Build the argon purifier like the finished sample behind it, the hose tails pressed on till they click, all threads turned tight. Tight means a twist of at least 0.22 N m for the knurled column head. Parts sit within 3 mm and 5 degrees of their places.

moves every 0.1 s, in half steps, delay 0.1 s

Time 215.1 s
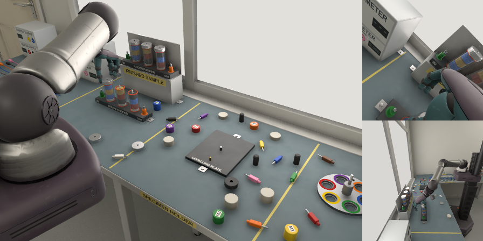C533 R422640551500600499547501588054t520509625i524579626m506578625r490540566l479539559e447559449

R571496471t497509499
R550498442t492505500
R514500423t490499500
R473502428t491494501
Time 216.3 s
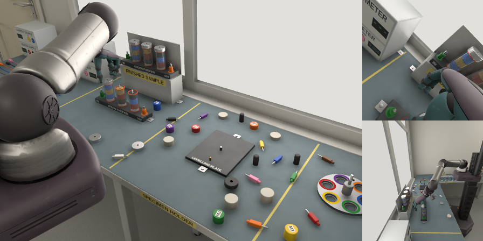C533 R422640551500600499547501588053t520511625i524579626m506578625r490540566l479539559e447559449

R570496470t497507499
R549498440t492503500
R513500421t491497500
R472502426t492493501
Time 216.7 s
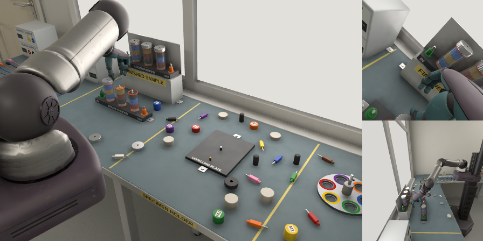C533 R432639546500600500547500588040t516523624i524579626m506578625r490540566l479539559e456553446

R436502444t496492501
R430500466t499492500
R446498482t502494500
Rt504497500
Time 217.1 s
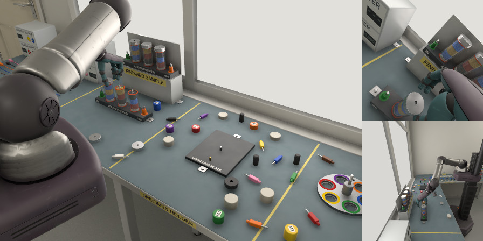C533 R423640540500600500547500588050t511513624i524579626m506578625r490540566l479539559e455550445

Rt503501500
Rt503502500
R498498497
R498498497500498500500
R498498497500486500500t500501500
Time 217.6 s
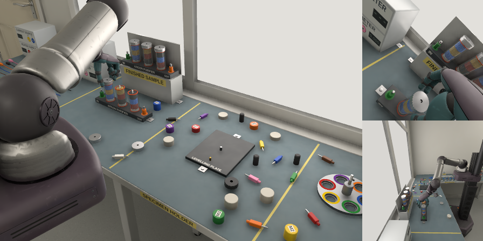C533 R422640539500600500547500588049t515514624i524579626m506578625r490540566l479539559e454550446

R498496497500470500500
R500496496500458500500
R501496497500452500500
R501496497501450502500
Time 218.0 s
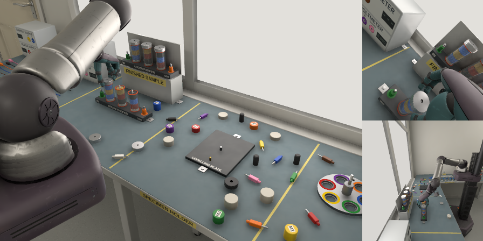C533 R421640539500600500533500594049t515515624i524579626m506578625r490540566l479539559e459549444

R501496497503450501500
R498498497501450502500
R498498497500450500500
R498498497500452500500
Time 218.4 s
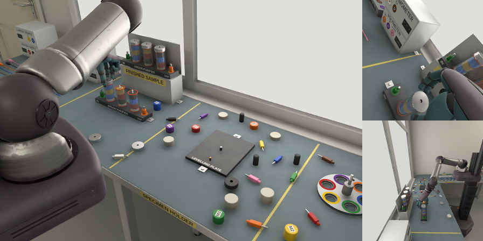C533 R421640539500600500506500600049t515515624i524579626m506578625r490540566l479539559e466551442

R499496498500454500500
R501498497503466501500
hold
hold
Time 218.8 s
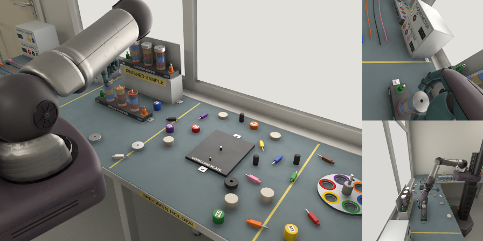C533 R421640539500600500483500599049t515515624i524579626m506578625r490540566l479539559e470555441

R498498497500498500500t500505500i500494500m500495500
hold
R499496498i500494500m500495500
Rt500504500i500494500m500495500
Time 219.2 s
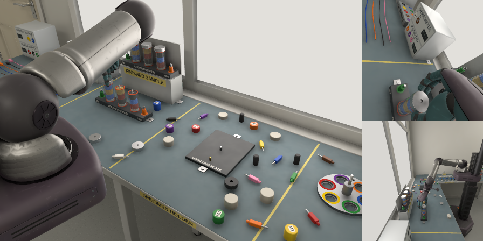C533 R421640539500600500481500598040t515518624i524573626m506574625r490540566l479539559e470555441

Rt500499500i500494500m501495500
Ri500497500m501495500
Rt501507499i499496499m500497499
R500498496t502520496i499491497m499493497r500500498l500500498
Rt503531492i498486496m499488495r500500497
Rt503532490i498485495m500486494r500500497l501500497
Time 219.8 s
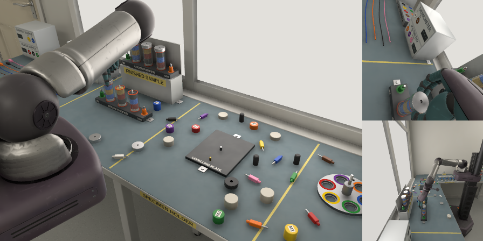C533 R421640539500600500481500598035t515519624i524569626m506570625r490540566l479539559e470555441

Rt503532490i498483495m500485494r500500497
Rr500500497l501500498
Rr500500497l500500498
Rr500500497l500500498
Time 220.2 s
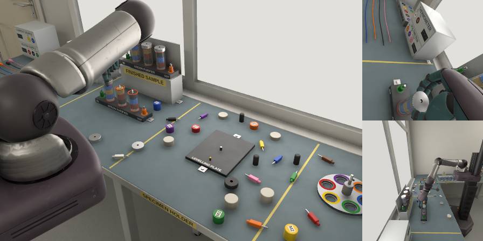C533 R421640539500600500481500598033t516521624i525568625m507570625r490540561l479539555e470555441

R500498496500502500500
R500498496500514500500r500501497l500501498
R500498496500528500500
R501498497500540500500
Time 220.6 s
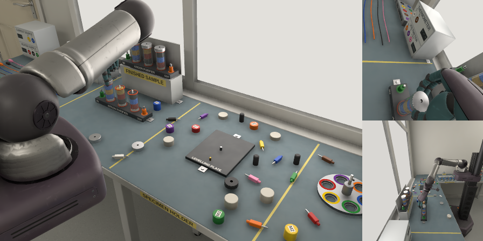C533 R421640539500600500487500599033t515521624i525568625m507570625r490540558l479540553e469554441

R501498497500546500500r500501499l500501499
R501498497502548499500
R501498497502548499500
R501498497502548499500m499484494r499501499l500501499
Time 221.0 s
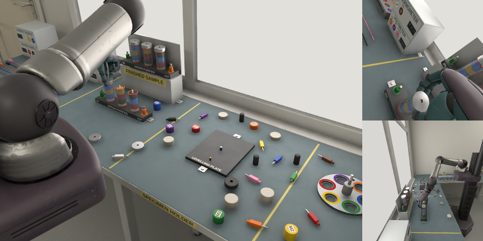C533 R421640539500600500512500599033t514521624i525568625m507570625r490541557l478541552e463549443

R501498497500550500500
R501498497500550500500
R501498497500550500500
R501498497500548500500t507531490r500501500
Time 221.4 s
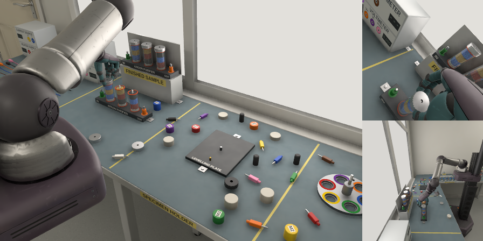C533 R421640539500600500538500593033t513521624i525568625m506570625r490542556l478542551e457548445

R503498496500548500500
R502498495500548500500
R500498496500550500500
R500498496499550498500
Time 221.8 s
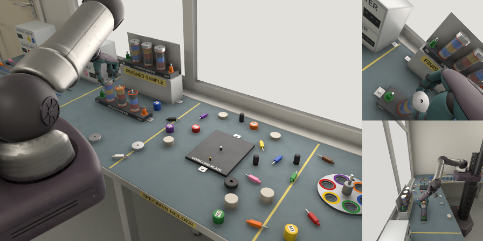C533 R421640539499600500560500580033t512521624i526568625m506570625r490543556l478542551e450550447

R500498496499550498500
R500498496499548498500t510531490i496484495
R502498495500550500500
R502498495500550500500
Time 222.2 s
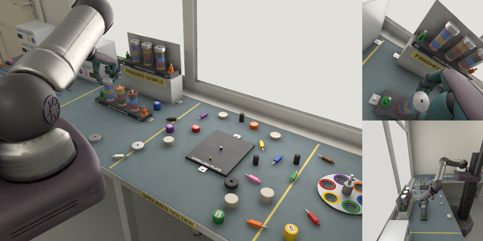C533 R421640539500600500579500562033t511522624i526568625m506570625r490543556l478542551e443553449

R503498496500550500500
R503498496500550500500t512531490
R502498495500548500500
R502498495500536500500t514532490
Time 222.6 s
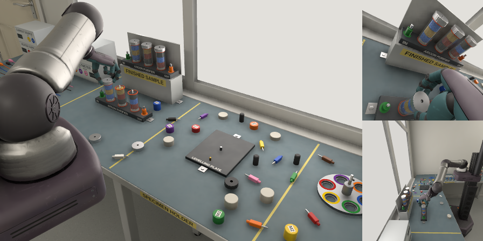C533 R421640539499600500592500540032t510521624i526567625m506570625r490543556l478542551e435559450

hold
Rt515532490i495484495
hold
Rt516532489
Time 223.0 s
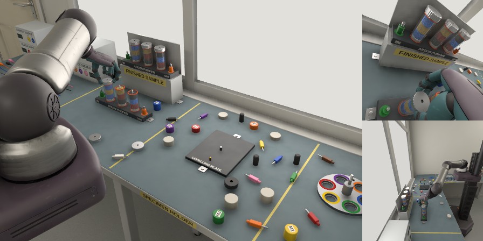C533 R421640539500600500595500532032t511521624i526567625m507570625r490543556l478542551e432561450

hold
Rt509517497i498491498m499492498
R502496495t499500500i500499500m500499500
Rt499498500i500502500m500502500
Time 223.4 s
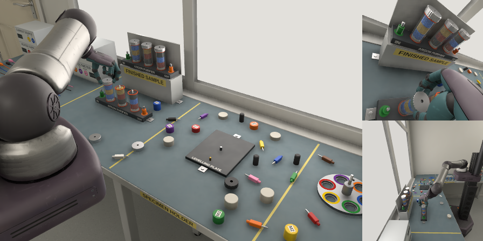C533 R422640539500600500595500532034t511520624i526568626m506570626r490543556l478542551e432561450

R502496495t499497500i500504500m500504500
Rt501492500i499511500m500511500r500499502l500499501
Rt503493500i498511500m500508500r500497503l501498505
Rt503496500i498507500r500498506l500499503
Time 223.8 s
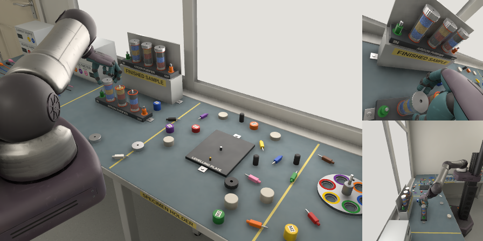C533 R422639539500600500595500531051t512513624i525579626m506580626r490541558l478541553e432561450

Rt503500500i499501500l501498505
R498494497t502502500r500500503l501499504
R500480496r500500502
R500462491r500500502l500500502
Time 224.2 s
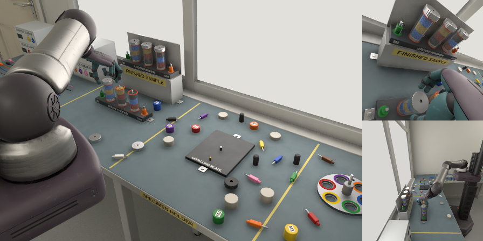C533 R422639539500600500595500531052t515513624i524580626m506580625r490540563l479539558e432561450

R499436473r500500502
R498424451500502500500r500500502l500500501
R495436418
R494464388500504500500r500500501
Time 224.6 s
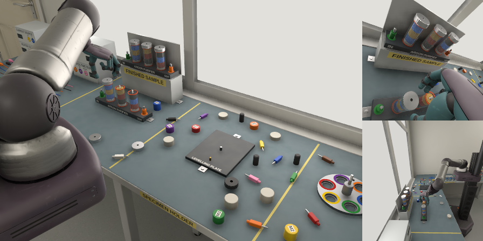C533 R421629533500600500595500530051t515514624i524580626m506580625r490540565l478539559e438550449

R495496369500504500500
R495516361500506500500
R494528359e553458477
R494534359497506499500
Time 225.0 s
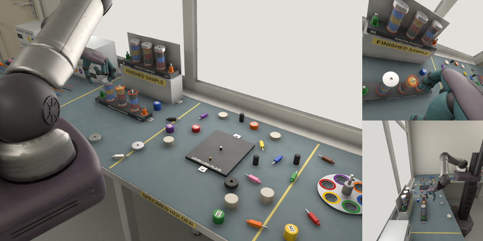C533 R421629516500600501596500528051t515514624i524580626m506580625r490540566l478539559e446540445

R494536359
R493536362498506501500
R492544364
R495554372500506500500
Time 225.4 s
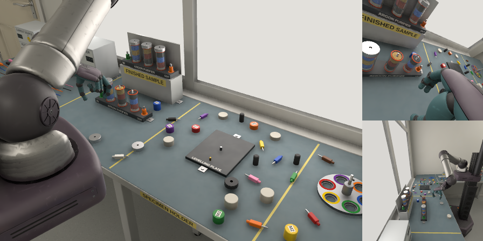C533 R419636492500600501597500525051t515514624i524580626m506580625r490540566l478539559e454534441

R495574393
R497590417
R497588446
R499576470
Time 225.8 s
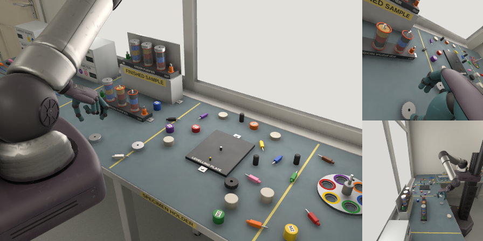C533 R419646478500600501597500523051t515514624i524580626m506580625r490540566l478539559e454536442

R499548487
hold
hold
hold
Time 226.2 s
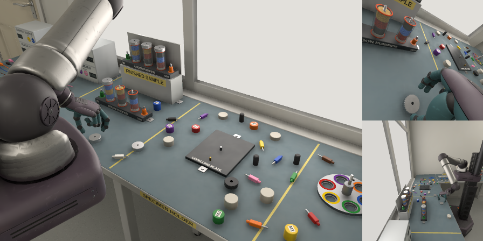C533 R419655476500600500597500523051t515514624i524580626m506580625r490540566l478539559e452543444

hold
R500514500
R500532500
R500546500
R500548500t500505500i500495500m500495500
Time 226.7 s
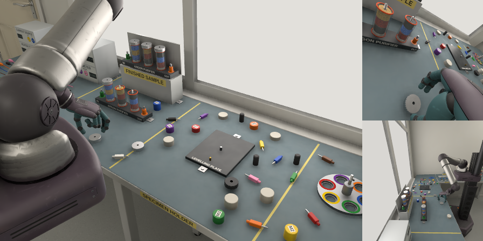C533 R419657476500600500597500523051t515514624i524580626m506580625r490540566l478539559e452545445

R499536498
R499522498t500505500i500494500m500495500
Rt500504500i500494500m500495500
Rt500504500i500494500m500495500
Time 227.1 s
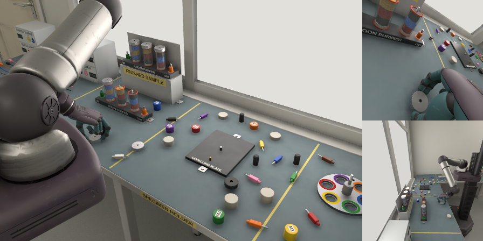C533 R419663476500600500597500523040t515519624i524574626m506575625r490540566l478539559e450549446

Rt500504500i500494500m500495500
Rt500502499i500498499m500499499
Rt501508499i499496499m500497499r500500498l501500499
Rt501514497i499494498m500495498r500500497l501500497
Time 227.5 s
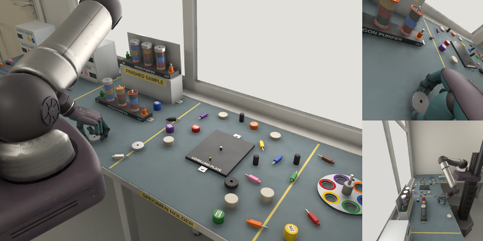C533 R419663476500600500597500523037t515520624i524570625m506572625r490540565l479539559e450549447

Rt501515497m500494498r500500497
Rt501515497i499492498m500493498r500500497l501500497
R501490497r500500497
R501472497r500500497l500500498
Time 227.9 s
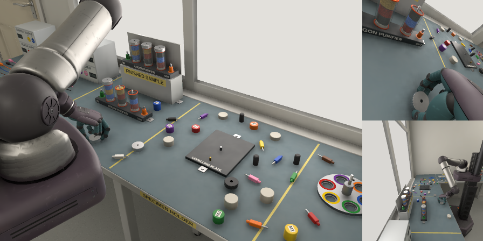C533 R419663476500600500597500523035t515521624i524570625m507571625r490540561l479539555e450549446

R501446502r500500497l500500498
R504416511
R508398523500498500500r500501498l500501498
R512390537500492500500
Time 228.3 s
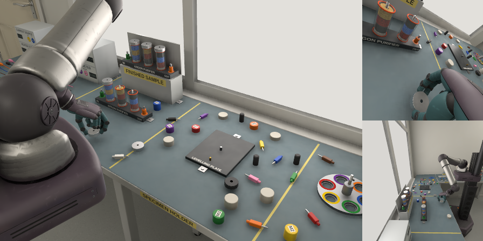C533 R419653478500600500597500524035t515521624i524570625m507571625r490540558l479540553e453541444

R516402548500482500500
R517418555500470500500r500501499l500501499e530452472
R520436560500460500500
R521448566500454500500
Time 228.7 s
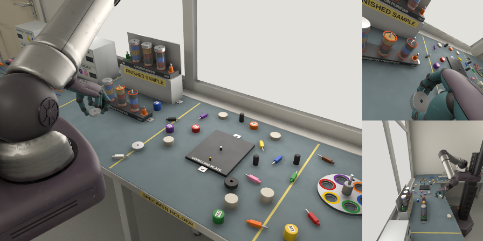C533 R422639486500600500593500536035t515521624i524570625m507571625r490541557l478541552e457532439

R523456574502452499500t502514497r499501499l500501499
R525462580502450499500
R528468585502450499500
R530470589500452500500
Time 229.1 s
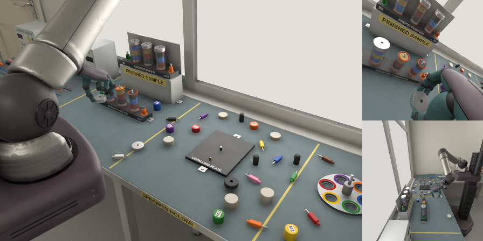C533 R426633499500600500580500559035t515521624i524570625m507571625r490542556l478542551e461529436

R530472591500452500500
R529472592500452500500
R529474592503452501500
R528474590503450501500
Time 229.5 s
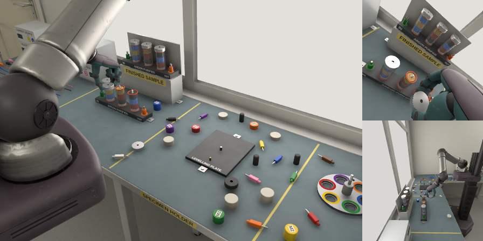C533 R430629514500600499562501578035t515521624i524570625m507571625r490542556l478542551e466530435

R527488581503454501500
R524508571502460499500
R518528552502472499500
R511540533
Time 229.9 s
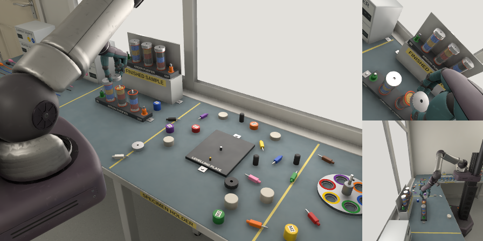C533 R434629526500600500543500590035t515521624i524570625m507571625r490542556l478542551e469535435

R504538516501492502500
hold
hold
R500502496502500499500
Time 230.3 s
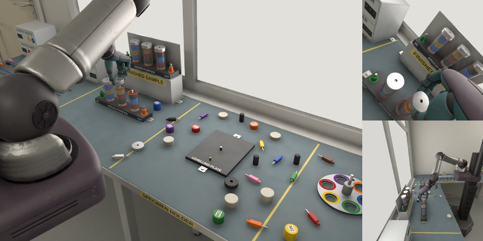C533 R435634529500600500540500592035t515521624i524570625m507571625r490542556l478542551e469539437

hold
hold
hold
hold
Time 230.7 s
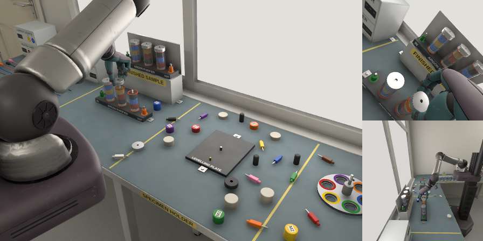C533 R435635528500600500540500592035t515521624i524570625m507571625r490542556l478542551e469539437

R501502497
R501506497
R501510497
R501512497
R499512498
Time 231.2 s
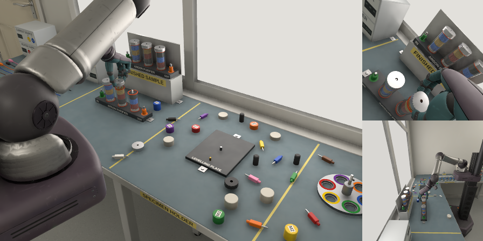C533 R435636528500600500540500592035t515521624i524570625m507571625r490542556l478542551e469540437

R499512498
R499512498
R501512497
hold
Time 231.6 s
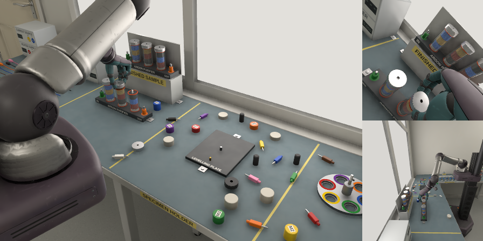C533 R435638528500600500540500592035t515521624i524570625m507571625r490542556l478542551e469541438

R501504497
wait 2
R500504496500514500500
R501502497500528500500
R501502497500540500500
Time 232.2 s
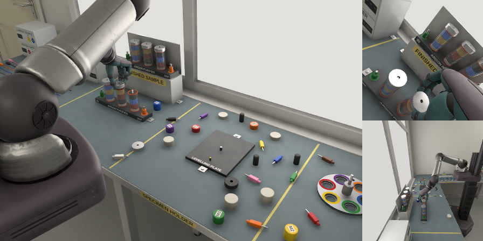C533 R435638528500600501542500591035t515521624i524569625m507571625r490542556l478542551e468542439

R501500497500546500500
R500500496500548500500
R500500496500546500500t501512498i499495499m499495499r500501500
R500498496500534500500t500504500i500498500m500498500
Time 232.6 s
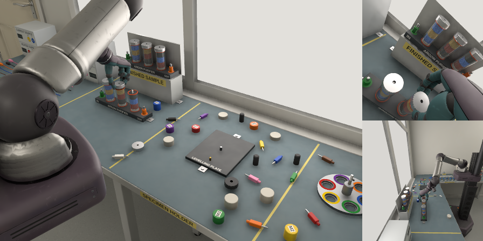C533 R435638529500600500562500578035t515521624i524569625m507571625r490542556l478542551e462543441

Rt500499500i500501500m500501500r500499500
R500496496t501497500i500503500m500503500r500499500
Rt501495500i500505500m500505500
R501496497t501495500i500508500m500506500r500500503l500498503
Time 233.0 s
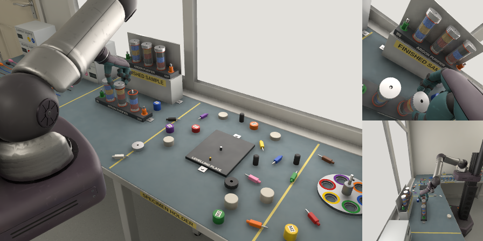C533 R435638528500600500571500571040t514518624i524572625m506574625r490542556l478542551e461543442

Rt500498500i500506500m500504500r500499504l500499503
Ri500503500r500499507l501498505
Rl501499503
R500500512r500500504
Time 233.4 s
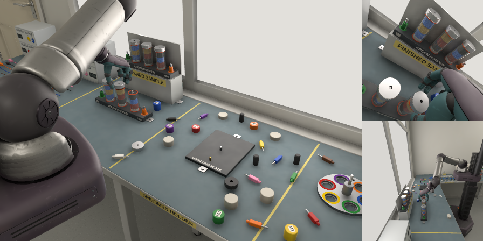C533 R435638528500600500571500570048t515515624i524578625m506578625r490540562l478540555e461543442

R498502538l500500502
R507502558r500500502
R523502565l500500502
R547498551
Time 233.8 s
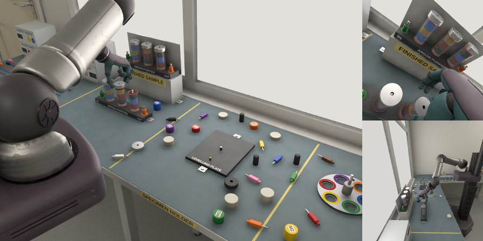C533 R435639534500600500571500570052t515512624i524579625m506578625r490540565l478540558e457548444

R567498522t500506500
R571498488t498507500l501500501
R559500453t494507500
R531500432t490502500e547466474
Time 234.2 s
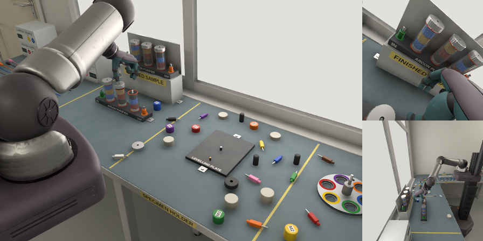C533 R444638539500600500571500570045t523519624i524579625m506578625r490540566l479540559e462548443

R490502425t490497500e529466479
R456502442t493493500e505480493
R433500471t496492500l500499500
R432500506t500491501
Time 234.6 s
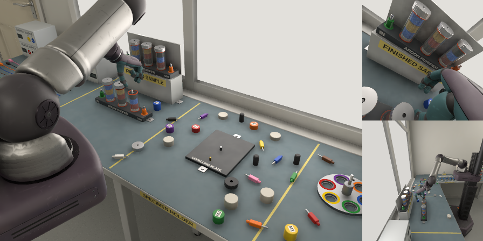C533 R444639529500600501571500570043t509520624i524579625m506578625r490540566l479540559e465544441

R444498539t504494501
R472498557t508497501
R509498564t510502501
R541498548t508507501
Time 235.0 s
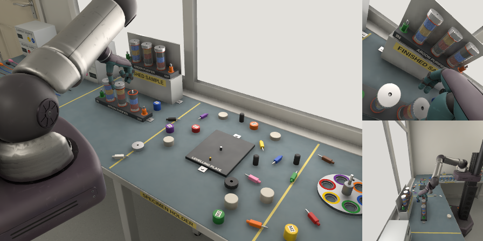C533 R435639534500600500571500571057t511507624i524579625m506578625r490540566l479539559e458549444

R566498523t505509500
R568498487t501511500
R560498455t496510499
R530498435
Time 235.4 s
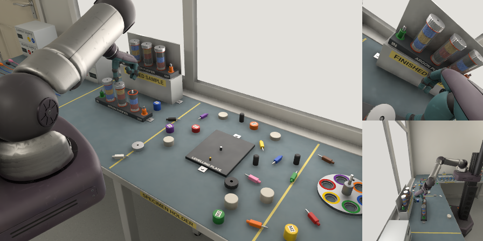C533 R443639539500600500571500570046t525518624i524579625m506578625r490540566l479539559e462549443

R493502426t489498500
R458502441t491493500
R432502469t494490501
R430500505t498489501
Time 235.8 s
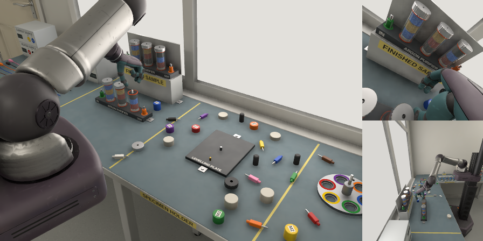C533 R445639530500600501571500570038t513525623i524579625m506578625r490540566l479539559e466544440

R441500538t503490501
R469500559t509495501
R509498564t511501501
R543498547t509506501
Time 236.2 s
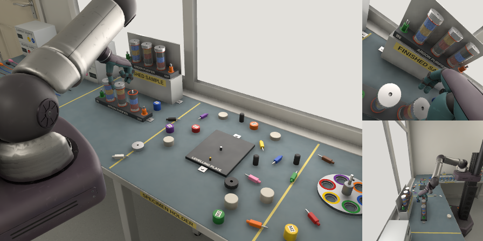C533 R435639535500600500571500571057t511507624i524579625m506578625r490540566l479539559e458549445

R566496520t505508500
R568498487t500509500
R558498456t496509500
R532498434t491505500
